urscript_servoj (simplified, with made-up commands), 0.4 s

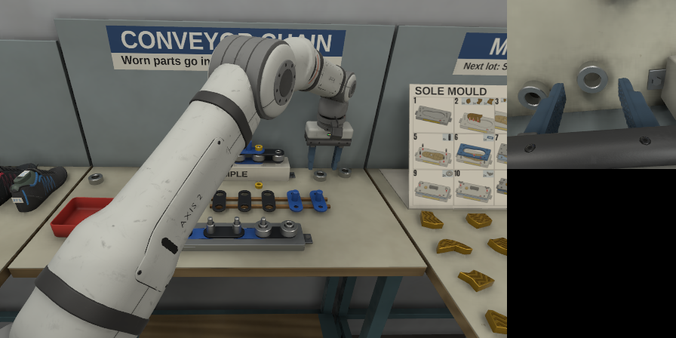R joints 33 52 57 4 66 -35, 673 -378 46, 10 1 -100, -2 100 0, 54. Torso joints 422. Camera -73 -183 457, 87 -1 -50, 0 -100 2
servoj([0.5708, 0.9152, 0.9950, 0.0627, 1.1521, -0.6157])
rq_move(130)
set_torso([0.422])

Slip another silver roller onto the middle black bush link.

servoj([0.5696, 0.9129, 1.0101, 0.0628, 1.1296, -0.6157])
